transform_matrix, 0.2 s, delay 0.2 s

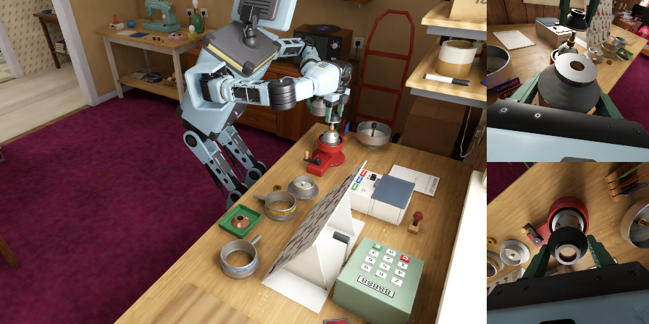R 531 -38 972, -1 -1 -100, 43 90 -1, 66. L 435 113 922, 49 -81 -33, -85 -52 1, 85. Base. Camera 790 -1383 1687, -38 72 -58, 90 44 -3
right matrix: -0.905 0.426 -0.007 0.531 0.426 0.905 -0.010 -0.038 0.002 -0.012 -1.000 0.972; gripper: 0.066
left matrix: 0.181 -0.854 0.487 0.435 -0.282 -0.520 -0.806 0.113 0.942 0.009 -0.335 0.922; gripper: 0.085
base: 0.000 0.000 0.000

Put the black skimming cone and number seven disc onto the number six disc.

right matrix: -0.905 0.424 -0.007 0.531 0.424 0.905 -0.010 -0.039 0.002 -0.012 -1.000 0.922; gripper: 0.056
left matrix: 0.181 -0.854 0.488 0.435 -0.281 -0.520 -0.807 0.113 0.942 0.009 -0.334 0.923; gripper: 0.070
